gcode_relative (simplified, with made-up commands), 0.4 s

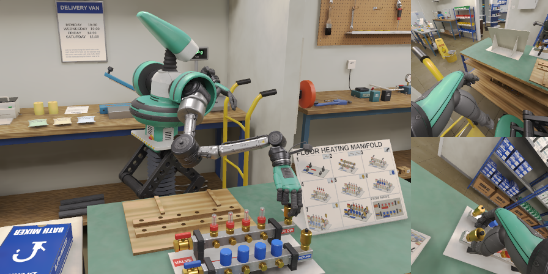R 41 -779 135, 0 0 -100, -35 -94 0, 33, tips 14 21 125, 24 69 126, 6 68 126, -10 42 56, -22 42 51. L 336 21 263, -39 -38 -84, -66 75 -3, 96, tips 15 12 123, 21 -106 124, 4 -106 125, -13 -107 122, -28 -104 102. Base. Camera -765 -1533 724, 51 80 -31, 84 -54 1

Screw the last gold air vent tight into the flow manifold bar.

T1 G91 G1 X-1.1 Y1.4 Z0.4 A0.3 B0.2 C47.2 S41.4
T1 M100 (thumb) 1.2 0.9 0.0
T1 M100 (index) 0.0 1.2 0.0
T1 M100 (middle) 0.0 3.6 -0.1
T1 M100 (ring) 0.5 -1.8 5.6
T1 M100 (little) 0.3 -2.4 7.5
